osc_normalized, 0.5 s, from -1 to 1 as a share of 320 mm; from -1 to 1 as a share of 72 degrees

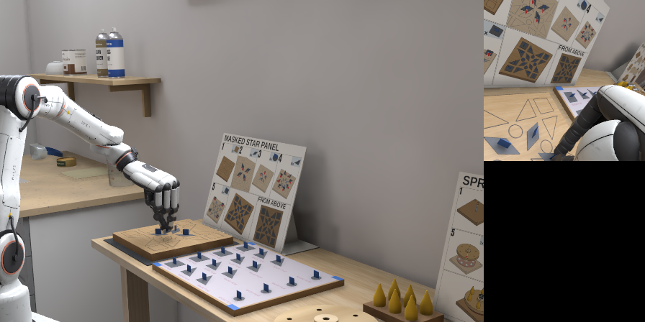R 616 9 69, 5 -11 -99, 32 -94 12, 0, tips 22 57 176, 24 74 178, 9 64 89, -15 61 80, -31 60 72. Base. Camera -714 -1311 563, 78 61 -17, 61 -79 -3

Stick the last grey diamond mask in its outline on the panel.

[0.000, 0.004, -0.001, 0.000, 0.000, 0.000, 1.00, 0.000, 0.000, 0.000, 0.000, 0.000, 0.000, 0.000, 0.000, 0.000, 0.000, 0.000, 0.000, 0.000, 0.000, 0.000, 0.000, 0.000, 0.000]
